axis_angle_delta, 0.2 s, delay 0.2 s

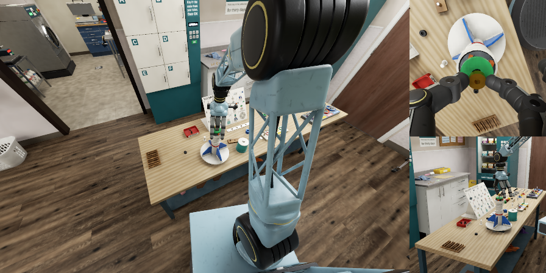R 625 26 302, -1 1 -100, -98 21 1, 22, tips 0 -25 176, 30 94 176, 0 21 178, -30 95 177. Base. Camera 19 192 876, 67 -10 -74, -14 -99 0

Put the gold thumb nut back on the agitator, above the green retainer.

position: 0.0 0.0 -0.8; rotation: -0.01 -0.01 -1.00 0.5; gripper: 0.8; thumb: 0.0 1.3 -0.4; index: 0.0 0.0 0.0; middle: 0.0 -2.0 -0.8; ring: 0.0 0.0 0.0
base: 0.0 0.0 0.0
